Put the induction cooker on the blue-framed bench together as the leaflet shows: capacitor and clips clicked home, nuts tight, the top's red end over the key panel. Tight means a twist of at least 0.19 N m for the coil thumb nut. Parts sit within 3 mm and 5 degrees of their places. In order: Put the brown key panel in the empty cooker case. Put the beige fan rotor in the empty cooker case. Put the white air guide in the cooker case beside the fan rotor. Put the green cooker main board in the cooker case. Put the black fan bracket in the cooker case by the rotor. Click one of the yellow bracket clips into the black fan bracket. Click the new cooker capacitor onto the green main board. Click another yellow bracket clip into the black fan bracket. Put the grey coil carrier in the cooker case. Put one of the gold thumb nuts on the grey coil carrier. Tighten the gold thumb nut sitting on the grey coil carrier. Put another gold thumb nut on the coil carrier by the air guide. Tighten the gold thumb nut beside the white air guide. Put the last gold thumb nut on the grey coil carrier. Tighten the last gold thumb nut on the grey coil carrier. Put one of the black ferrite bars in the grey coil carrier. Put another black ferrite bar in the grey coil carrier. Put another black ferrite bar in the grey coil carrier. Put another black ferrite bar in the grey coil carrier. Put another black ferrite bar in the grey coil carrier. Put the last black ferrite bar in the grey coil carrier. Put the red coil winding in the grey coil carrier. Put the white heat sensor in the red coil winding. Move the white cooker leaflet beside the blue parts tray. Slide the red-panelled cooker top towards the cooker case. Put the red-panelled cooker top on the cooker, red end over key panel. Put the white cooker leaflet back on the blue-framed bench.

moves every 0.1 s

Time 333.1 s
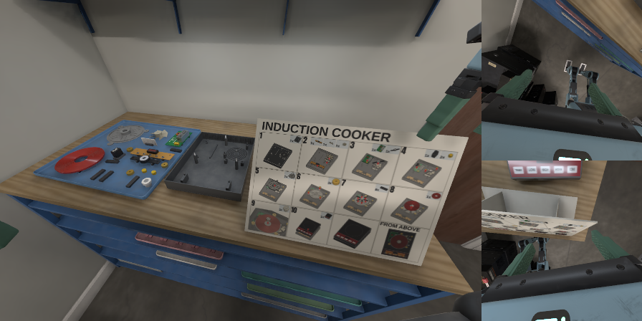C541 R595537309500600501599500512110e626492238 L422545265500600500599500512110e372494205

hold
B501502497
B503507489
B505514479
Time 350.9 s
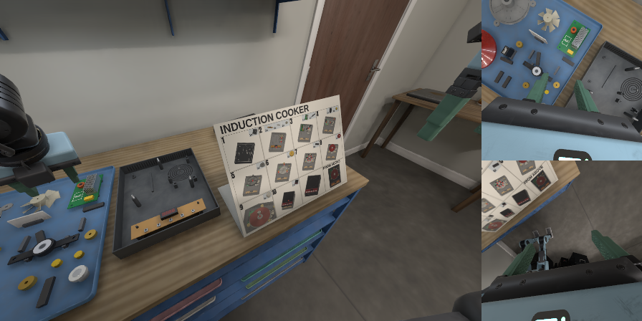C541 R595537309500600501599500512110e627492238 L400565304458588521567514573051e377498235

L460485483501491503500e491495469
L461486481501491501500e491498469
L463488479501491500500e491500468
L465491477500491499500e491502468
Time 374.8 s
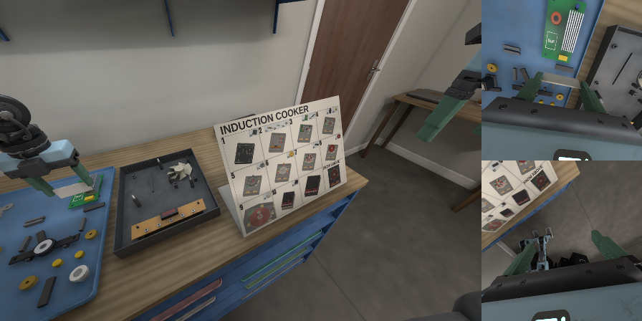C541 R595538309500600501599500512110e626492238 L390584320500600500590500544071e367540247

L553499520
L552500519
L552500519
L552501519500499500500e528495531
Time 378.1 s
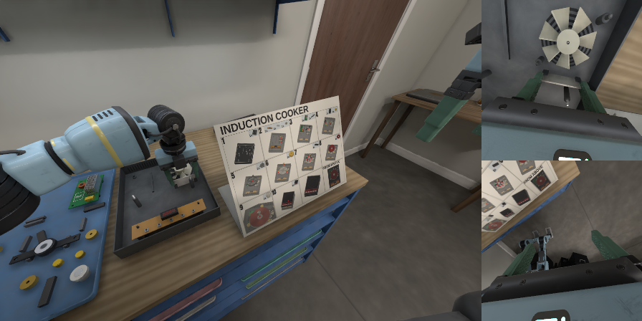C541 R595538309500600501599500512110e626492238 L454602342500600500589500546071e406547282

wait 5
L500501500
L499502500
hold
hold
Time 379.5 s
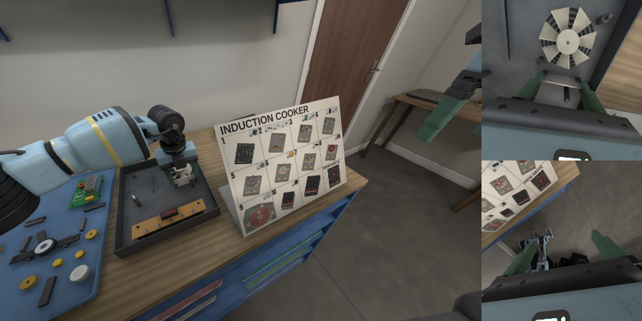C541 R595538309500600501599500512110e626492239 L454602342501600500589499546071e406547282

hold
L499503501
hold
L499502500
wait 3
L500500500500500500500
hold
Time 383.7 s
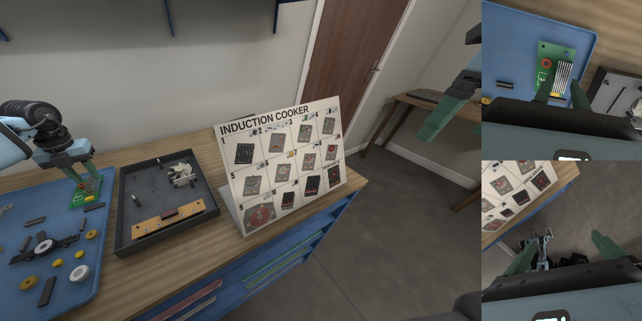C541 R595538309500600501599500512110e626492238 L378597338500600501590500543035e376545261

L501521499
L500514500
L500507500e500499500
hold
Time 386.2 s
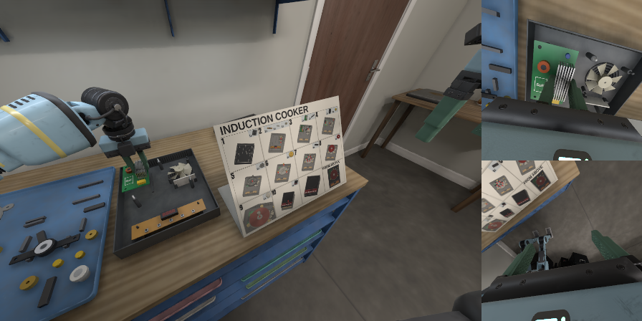C541 R595538309500600501599500512110e626492238 L420592344500600500589500545025e390543273

L504523500
L500515499
hold
hold
hold
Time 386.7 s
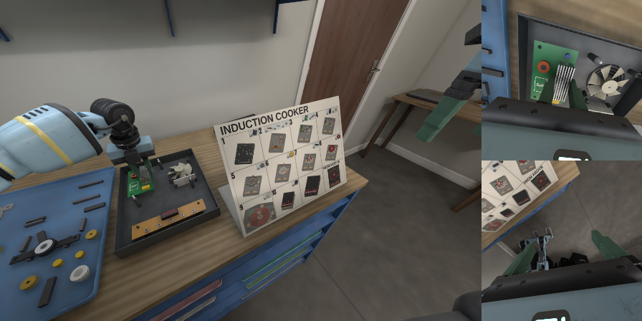C541 R595538309500600501599500512110e626492238 L421598344500600500589500545025e390546273

L500500501
L500502502
L500503501
L500504500
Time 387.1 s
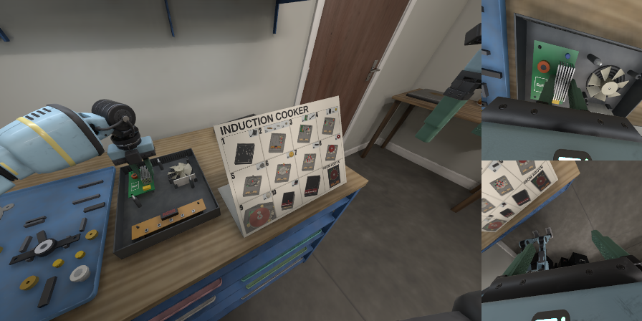C541 R595538309500600501599500512110e626492238 L421599345500600500589500545025e391546273

L500505500e500499500
L500506500
L500504500
L500505500
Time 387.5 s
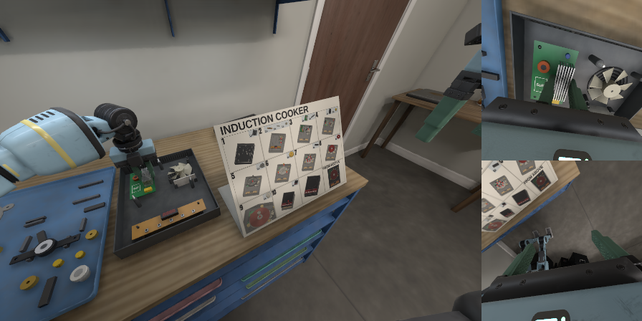C541 R595538309500600501599500512110e626492238 L421601345500600500589500545025e391546273

L500505500
L500506500
L500505500
L500503500
L500500500
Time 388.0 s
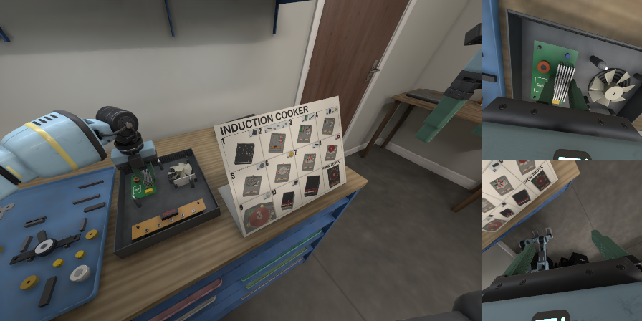C541 R595538309500600501599500512110e626492239 L421603345501600500589499545025e391547274

hold
hold
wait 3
L500500500500500500510
L500500500500500500508
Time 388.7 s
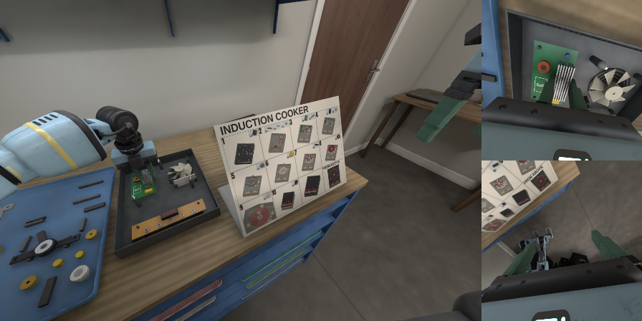C541 R595538309500600501599500512110e626492238 L421603345500600500589499545031e391547273

hold
hold
L500491500
L500476500
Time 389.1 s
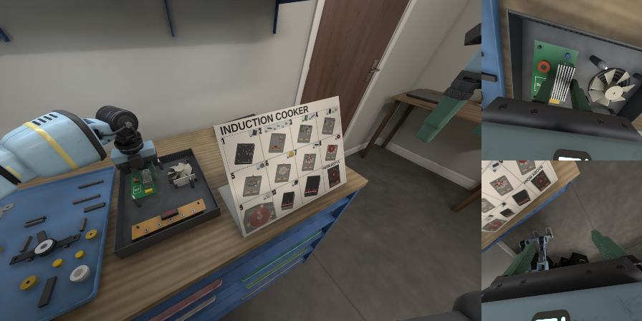C541 R595538309500600501599500512110e626492238 L421602345500600500589499545033e391547273

L495468492
L486471479
L477481468500500500511
L471492460
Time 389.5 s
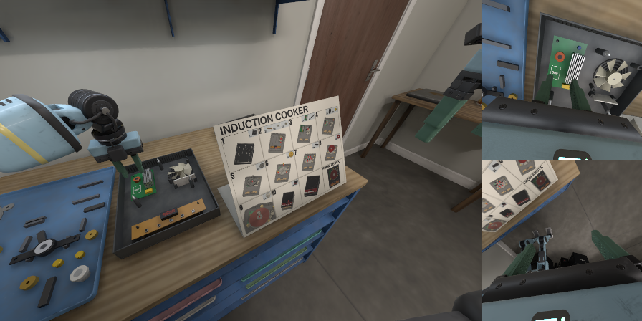C541 R595538309500600501599500512110e626492238 L415590337500600501589500545039e382542267

L470498457
L470500456499501499500
L469500455
L469500455500501500500
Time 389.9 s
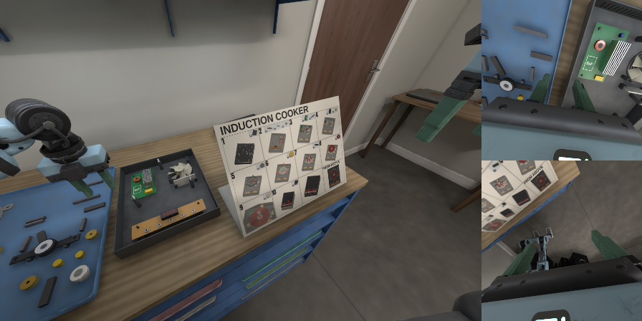C541 R595538309500600501599500512110e626492238 L402589318501600501589499545044e368543249

L469500455
L469501456
L470502456
L471502457499501500500
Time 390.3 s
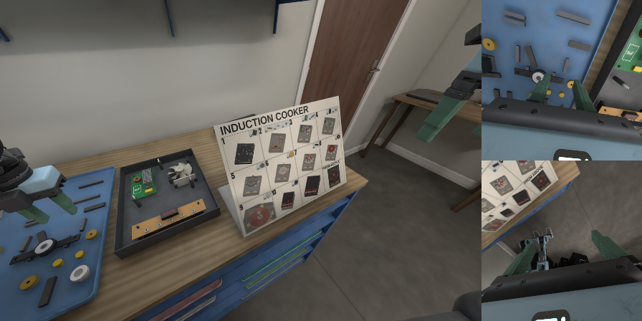C541 R595538309500600501599500512110e626492238 L389590299500600501590499544044e358544228

L476508466
L486518481
L495519492
L499510498
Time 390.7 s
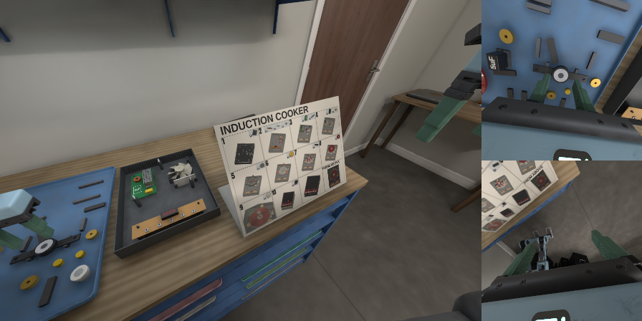C541 R595538309500600501599500512110e626492238 L382595289500600501590499543044e356545216

hold
hold
L500510500
L500520499
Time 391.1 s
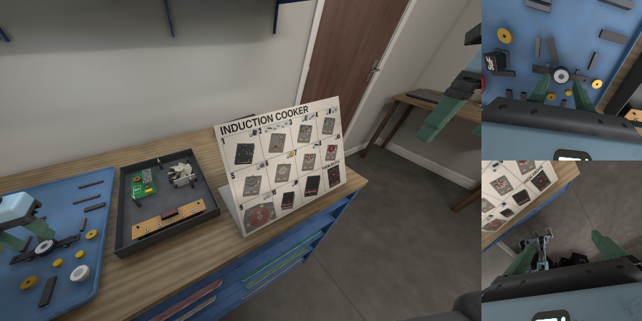C541 R595538309500600501599500512110e626492239 L382598289500600501590499543044e356545216

L500520499
L500514499
L500507500
L500502500
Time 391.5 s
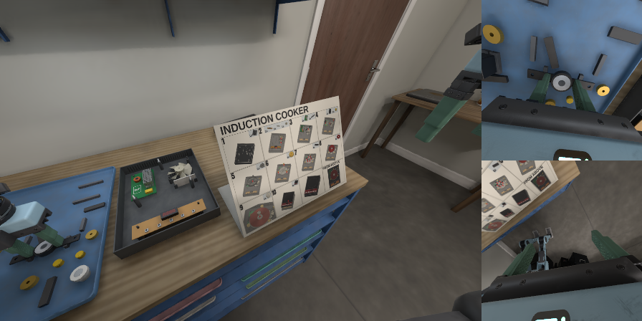C541 R595538309500600501599500512110e626492238 L382604289500600501590499543044e356547215

hold
L500500500500500500460
L500500500500500500460
L500500500500500500460
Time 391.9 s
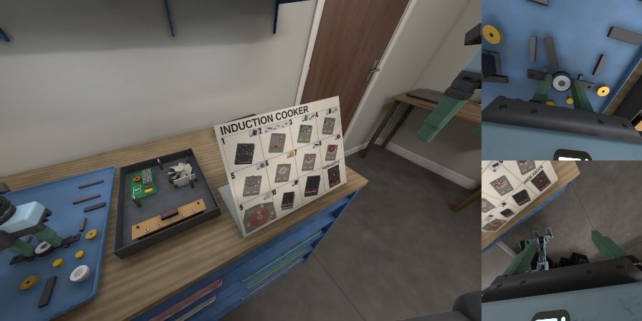C541 R595538309500600501599500512110e626492238 L382604289500600501590499543039e356547215

L500500500500500500490
L500500500500500500490
L500500500500500500490
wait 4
L500487500
L501474501
L505465506500498500500e500491507
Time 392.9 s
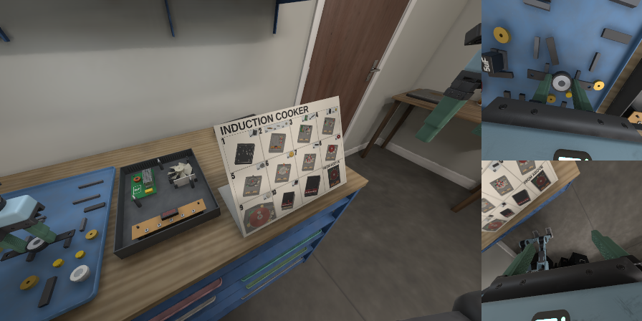C541 R595538309500600501599500512110e626492238 L382597289500600501590499544039e356546216

L511464513500496500500e502490517
L521476524500492500500
L531492533500489500500
L535500538500487500500
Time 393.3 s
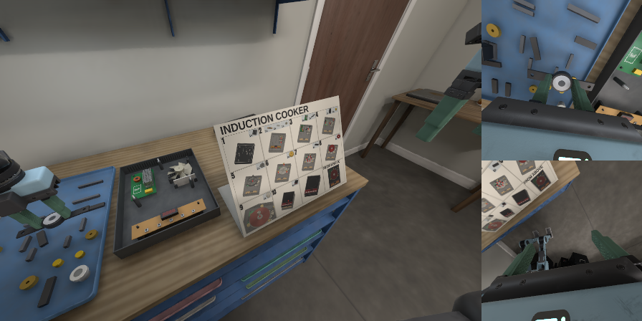C541 R595538309500600501599500512110e626492238 L392588300500600501583500555039e359543228

L535501539500487500500
L535500539500487500500
L535500538501487500500
L534500538501488500500e525496541
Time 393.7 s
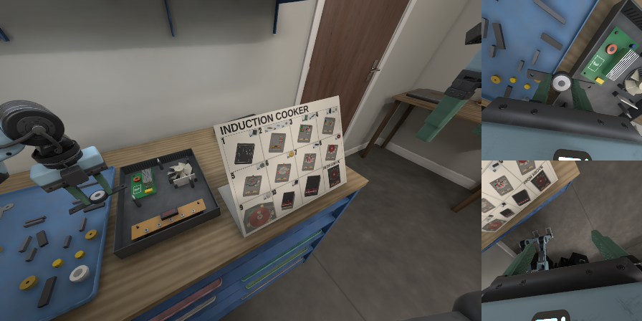C541 R595538309500600501599500512110e626492238 L408589316500600500571500571039e367543248

L534500538501488500500e528495540
L535500538501487500500
L535501538501487500500
L534500538501487500500
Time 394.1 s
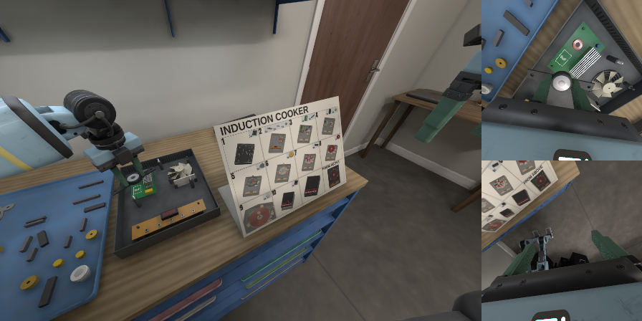C541 R595538309500600501599500512110e626492239 L423589333500600500556500583039e381542265

L534500538500487500500
L534500537500488500500
L534500537501488500500
L532501535501487500500
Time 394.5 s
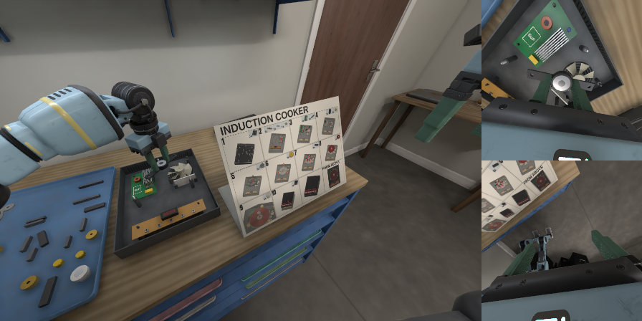C541 R595538309500600501599500512110e626492238 L438589349501600500539500592039e400541279

L528504531501488500500
L518511521501493500500
L508518510
L501514504
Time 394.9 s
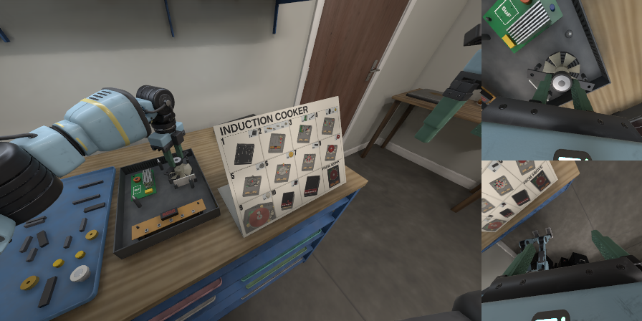C541 R595538309500600501599500512110e626492238 L445594357501600500531500595039e415543285

L500505501
hold
hold
hold
L499501500
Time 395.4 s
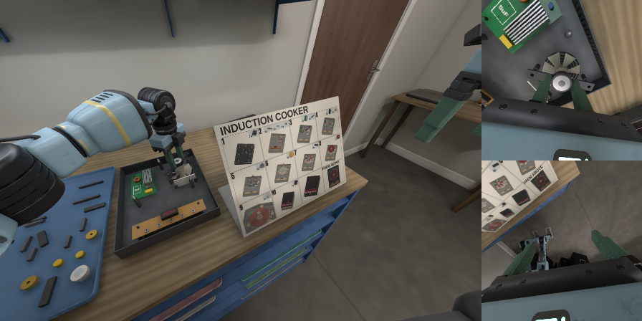C541 R595538309500600501599500512110e626492239 L445595357501600501531499595039e415544285

L500502500
L500504499
L500505499
L500506500
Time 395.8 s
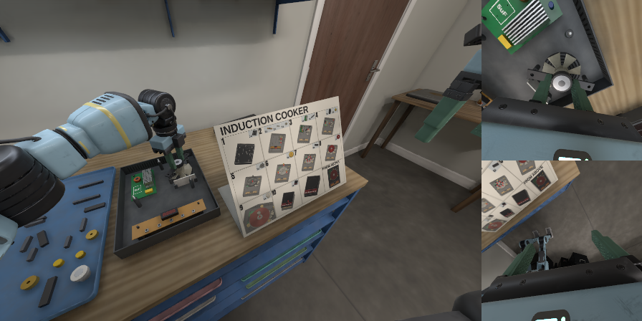C541 R595538309500600501599500512110e626492239 L445596357501600501531499595039e415544285

L500506500
L500506500
L500506500
L500506500
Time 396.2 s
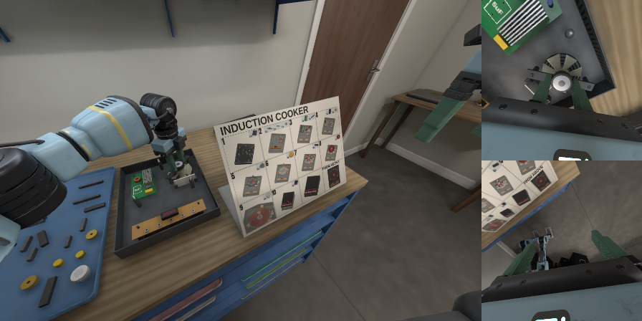C541 R595538309500600501599500512110e626492239 L445599357501600500531499595039e415546285

L500505500
L500504500
L500500500
hold
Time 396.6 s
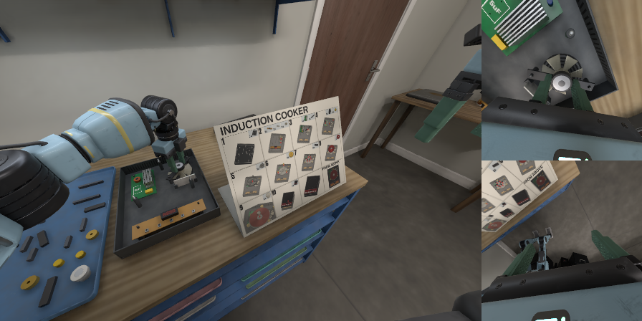C541 R595538309500600501599500512110e626492239 L445600357501600500531500595039e415546285

hold
hold
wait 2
L500500500500500500510
L500500500500500500508
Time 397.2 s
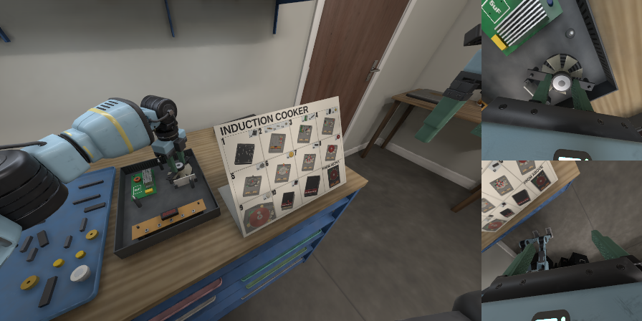C541 R595538309500600501599500512110e626492239 L445600357501600500531499595045e415546285

hold
hold
L500499500
L499487499
L498473497
